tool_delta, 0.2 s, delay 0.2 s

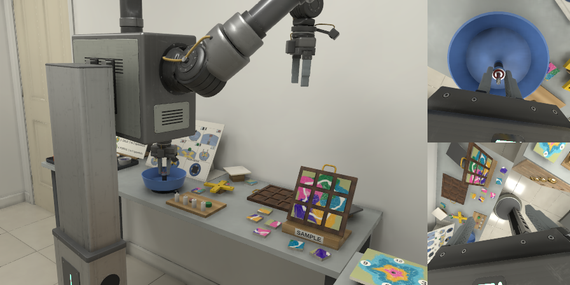R 254 77 1070, 0 100 0, 1 0 -100, 110. L -214 532 1555, 0 100 0, 98 0 -22, 26. Base. Camera 1415, 0 24 97, 100 -2 0

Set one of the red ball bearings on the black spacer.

R500500500 L500499502500500500474 B500500500
